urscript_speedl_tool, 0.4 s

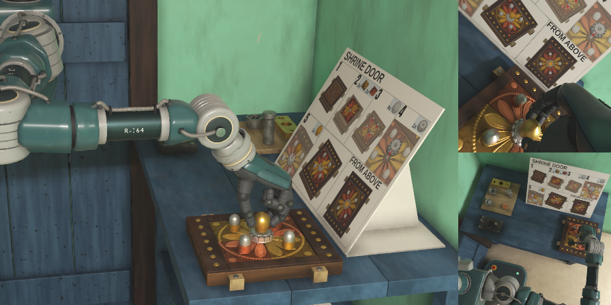R 75 589 1178, 0 100 0, 92 0 39, 22, tips 15 27 124, 24 64 125, 6 64 125, -10 41 57, -22 41 51. Base. Camera 653, 1 37 93, 100 -3 0

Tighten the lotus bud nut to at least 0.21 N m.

speedl(in_tool([0.001, 0.000, 0.000, 0.00, 0.01, 1.55]), a=5)
rq_move(237)
set_thumb([0.000, 0.000, 0.000])
set_index([0.000, 0.000, 0.000])
set_middle([0.000, 0.000, 0.000])
set_ring([0.000, 0.000, 0.000])
set_little([0.000, 0.000, 0.000])
set_base([0.000, 0.000, 0.000])
